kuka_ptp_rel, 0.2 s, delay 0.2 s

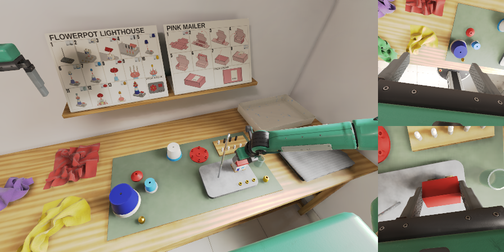R joints 83 66 -120 110 -129 46 62, 528 -389 884, 33 0 -94, 2 -100 1, 63. L joints 120 48 -106 86 109 -98 37, 626 327 1306, 0 0 -100, 0 -100 0, 110. Torso joints 763. Base. Head -15 44. Camera 136 -22 1558, 70 -18 -69, -26 -97 0

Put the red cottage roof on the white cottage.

R: PTP_REL {A1 -0.07, A2 -0.18, A3 0.07, A4 -0.01, A5 -0.08, A6 0.08, A7 0.20}
R: GRIP(53.4)
